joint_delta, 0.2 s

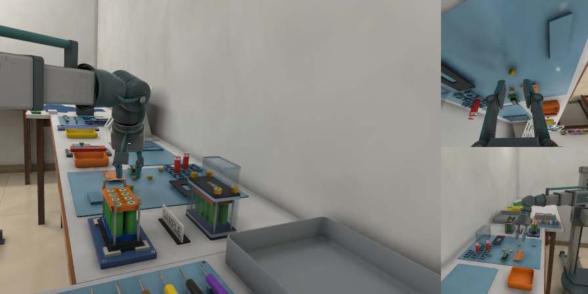R joints 61 89 77 77 18 -70 -46, 445 -565 857, 41 -13 -90, 31 95 0, 32. Torso joints 586. Base. Camera -307 -379 1086, 84 -50 -19, -50 -86 9

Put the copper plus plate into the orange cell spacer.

R522494503503567488371500 B500500500
